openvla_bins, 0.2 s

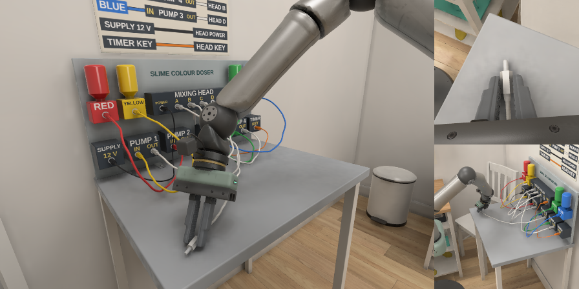R -39 165 407, -18 95 -24, -92 -8 39, 14. Camera 287, -4 -96 -28

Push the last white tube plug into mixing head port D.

128 128 128 128 128 128 0
